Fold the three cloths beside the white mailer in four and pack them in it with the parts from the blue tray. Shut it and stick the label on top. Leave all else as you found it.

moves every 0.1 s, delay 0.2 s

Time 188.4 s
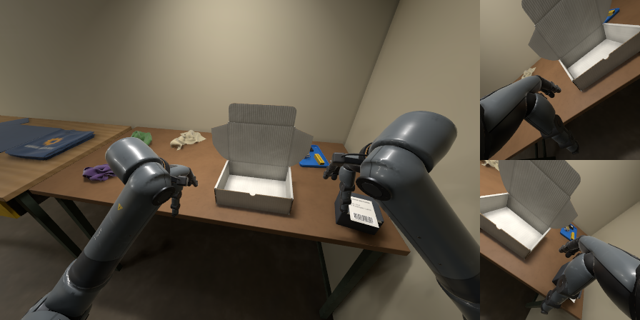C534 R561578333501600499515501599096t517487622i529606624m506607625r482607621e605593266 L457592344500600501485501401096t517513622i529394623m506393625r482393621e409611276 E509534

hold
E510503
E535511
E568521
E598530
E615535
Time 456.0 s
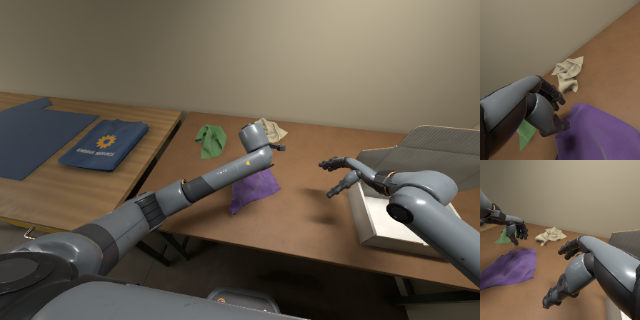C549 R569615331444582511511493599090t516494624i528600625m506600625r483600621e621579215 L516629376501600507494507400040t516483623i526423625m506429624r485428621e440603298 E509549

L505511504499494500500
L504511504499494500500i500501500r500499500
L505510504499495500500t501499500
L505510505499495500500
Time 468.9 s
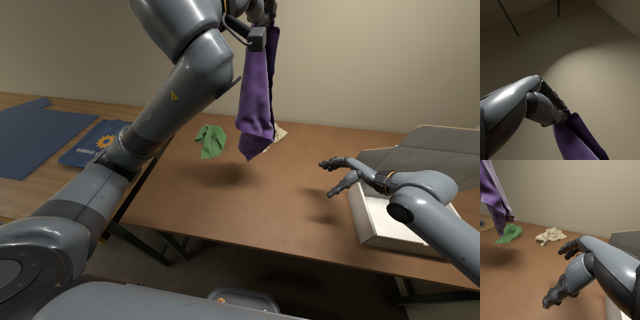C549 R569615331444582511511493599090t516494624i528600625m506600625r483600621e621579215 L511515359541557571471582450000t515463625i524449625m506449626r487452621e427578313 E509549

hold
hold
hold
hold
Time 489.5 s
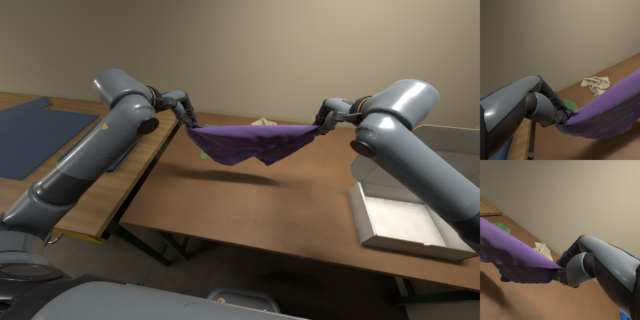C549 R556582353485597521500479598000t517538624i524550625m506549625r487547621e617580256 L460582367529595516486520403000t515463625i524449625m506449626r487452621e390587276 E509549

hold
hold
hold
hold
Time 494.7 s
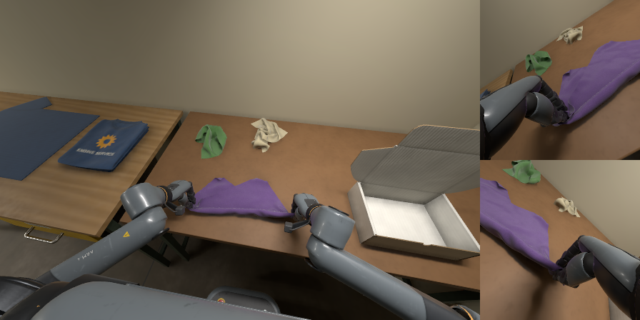C549 R547644312500600500505500600000t517539624i524550625m506549625r487547621e613595227 L454643325514599498481501402000t515463625i524449625m506449626r487452621e386592232 E509549

L500501500499500500500
R500500500
hold
hold
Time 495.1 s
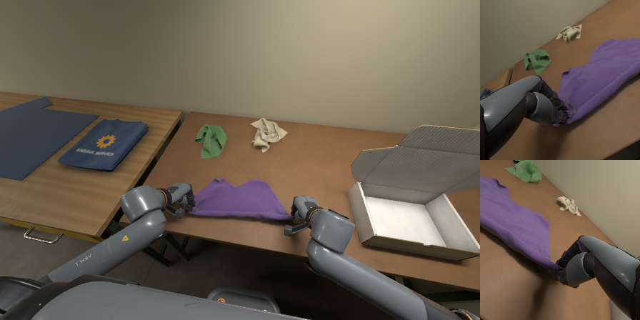C549 R547644312500600500505500600000t517539624i524550625m506549625r487547621e613595227 L454643325514599497481500402000t515463625i524449625m506449626r487452621e386592231 E509549

hold
Rt502517493i499489495m500494497r500501500
Rt501508497i500498499m500503499r499508501
Rt500491499i501516502m500516500r498520501
Rt500480500i502521500m500525500r498523501
R501500500t500479500i502519499m500521500r499514499
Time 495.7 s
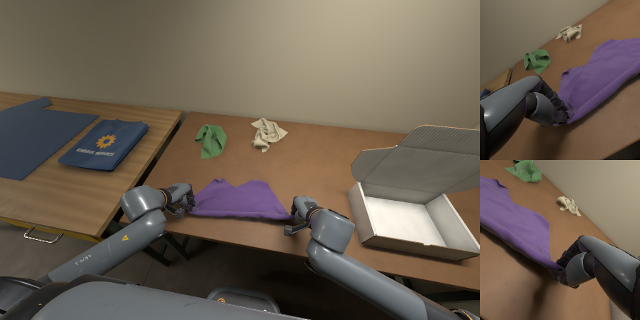C549 R547644312500600499505500600000t517538623i524555626m506554625r487556622e613595227 L454643325514599497481499402000t515463625i524449625m506449626r487452621e386592231 E509549

Rt500487500i501513498r499508499
Ri501506499r499506499
Ri500502500
hold
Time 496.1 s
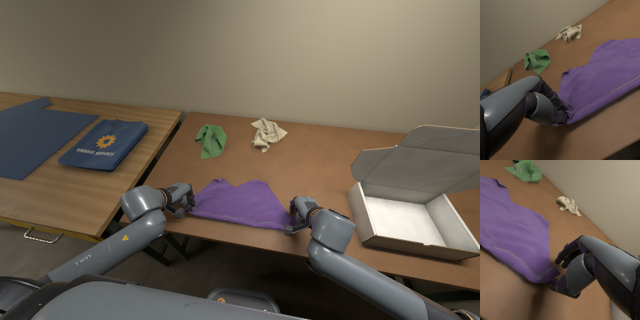C549 R547644312500600499505500600039t517519623i526574624m506574625r485572621e614595227 L454643325514599497481500402000t515463625i524449625m506449626r487452621e386592231 E509549

hold
hold
R500499499
R501499499
hold
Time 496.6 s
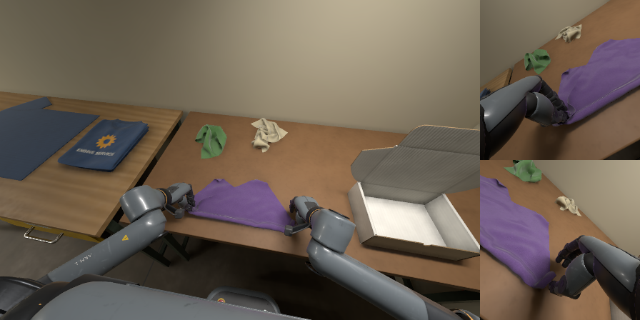C549 R547644312500600499505501600040t517518623i526575625m506575625r485576621e614595227 L454643325514599497481499402000t515463625i524449625m506449626r487452621e386592231 E509549

R501499500
R502499500
hold
R501499499
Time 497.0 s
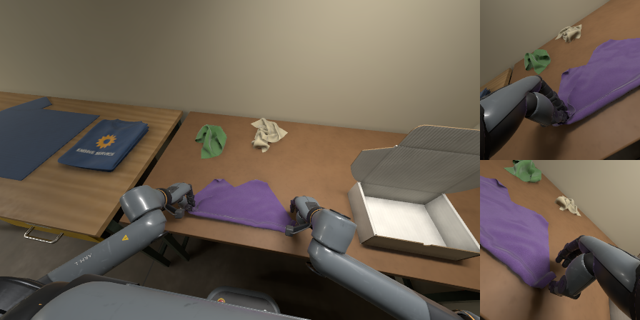C549 R548644311500600499505501600040t517518623i526575625m506575625r485576621e614594226 L454643325514599497481499402000t515463625i524449625m506449626r487452621e386592231 E509549

hold
hold
R501498501
R503489501
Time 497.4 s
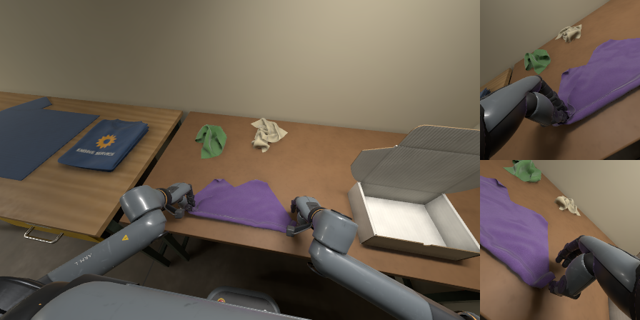C549 R548644311500600499505501600040t517518623i526575625m506575625r485576621e614594226 L454643325514599497481500402000t515463625i524449625m506449626r487452621e386592231 E509549

R505479502
R505475504
R503475506501500500500e488516494
R503477507e457549479
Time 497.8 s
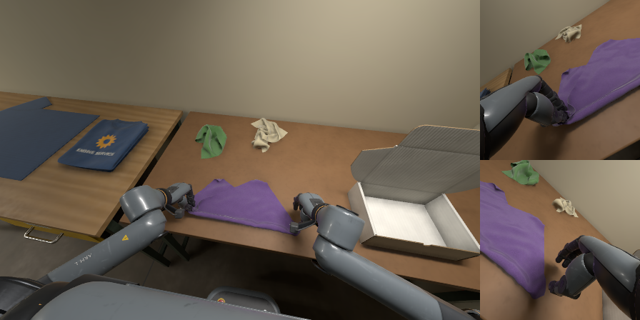C549 R550635313500600500505500600040t517518623i526575625m506575625r485576621e616591227 L454643325514599497481500402000t515463625i524449625m506449626r487452621e386592231 E509549

R503484509500502500500e452550486
R499492514500504499500e469529507
R490498522500505499500
R481500529500506500500
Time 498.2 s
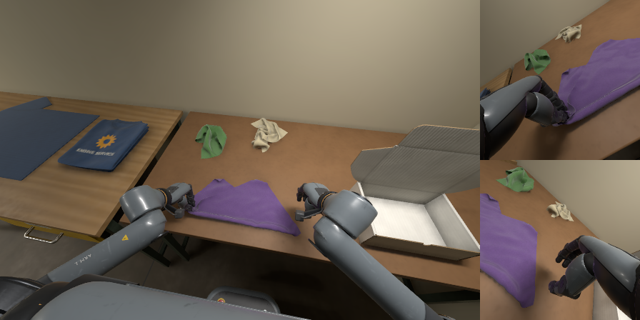C549 R550629317500600500508500600040t517518623i526575625m506575625r485576621e601608224 L454643325514599497481500402000t515463625i524449625m506449626r487452621e386592232 E509549

R474500534500506500500
R468499536500506500500 L500500500
R467499534500507500500
R469500532500507500500
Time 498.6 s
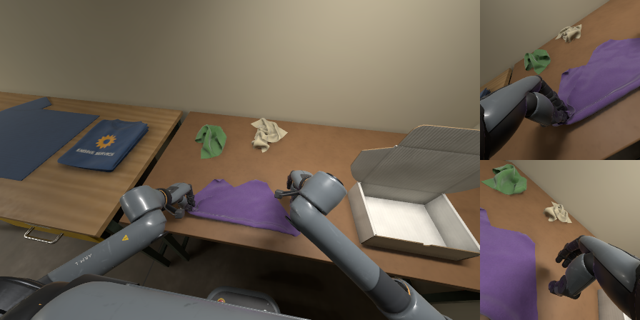C549 R538629332500600500518500598040t517518623i526575625m506575625r485576621e591614242 L454643325514599497481499402000t515463625i524449625m506449626r487452621e386592231 E509549

R474504530500507500500
R477510528500508501500
R478517526500509501500
R479523524500508500500e478498520
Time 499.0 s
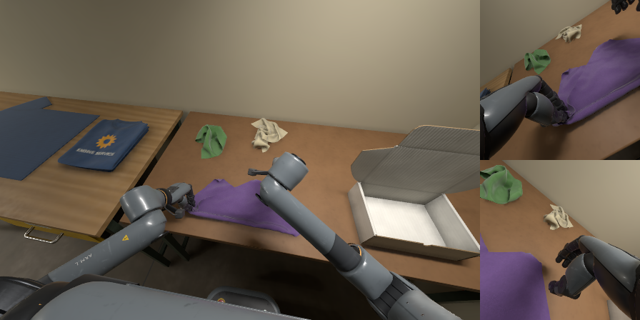C549 R527632345500600499529501596040t517518623i526575625m506575625r485576621e578615258 L454643325514599497481500402000t515463625i524449625m506449626r487452621e386592231 E509549

R482524520500507500500e482498516
R487519515500506501500e486498510
R493512508
hold
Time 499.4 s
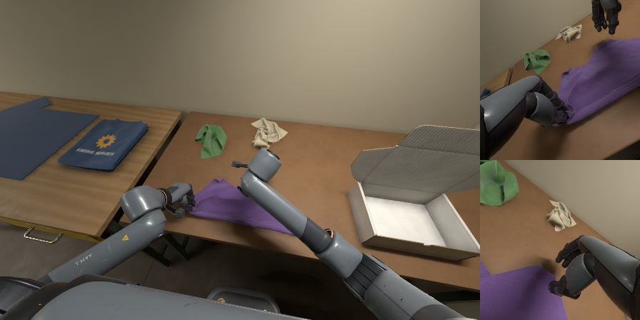C549 R520641352500600498538502592040t517518623i526575625m506575625r485576621e570614265 L454643325514599497481499402000t515463625i524449625m506449626r487452621e386592231 E509549

R500501500
hold
hold
R499505498
R499512496
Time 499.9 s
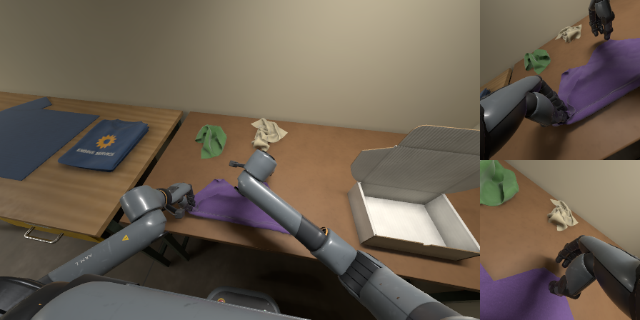C549 R519642353499600498539502592040t517518623i526575625m506575625r485576621e569614265 L454643325514599497481500402000t515463625i524449625m506449626r487452621e386592231 E509549

R498517495500501500500
R498517495
R498512496
hold
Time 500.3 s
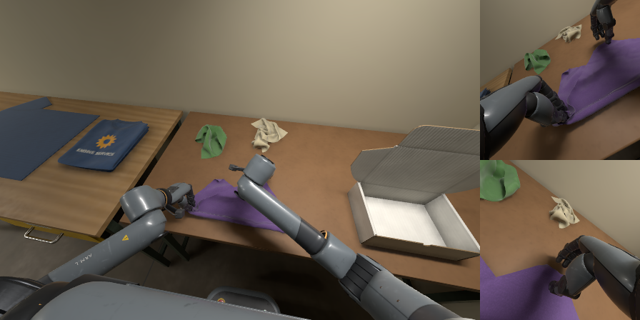C549 R518648351499600498540502592040t517518623i526575625m506575625r485576621e568615263 L454643325514599497481500402000t515463625i524449625m506449626r487452621e386592231 E509549

hold
hold
R500500500
R500502500
R500504500
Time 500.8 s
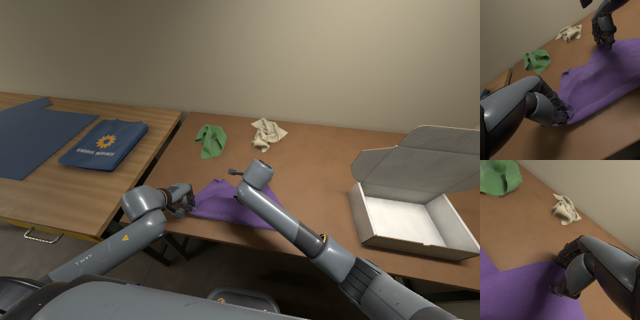C549 R518650351499600498540502592040t517518623i526575625m506575625r485576621e568615262 L454643325514599497481500402000t515463625i524449625m506449626r487452621e386592231 E509549

R500504500
R500504500
R500504500
R500504499
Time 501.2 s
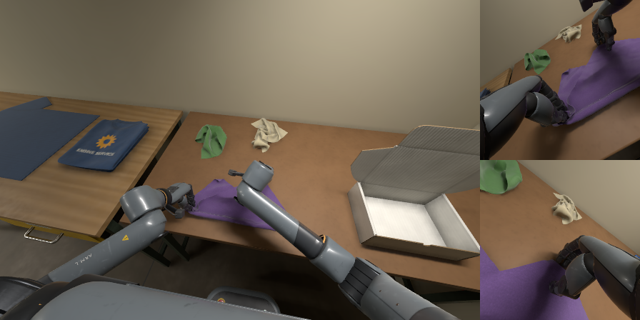C549 R518651351499600498540502592040t517518623i526575625m506575625r485576621e568615262 L454643325514599497481499402000t515463625i524449625m506449626r487452621e386592231 E509549

R500505499
R500500500
hold
hold
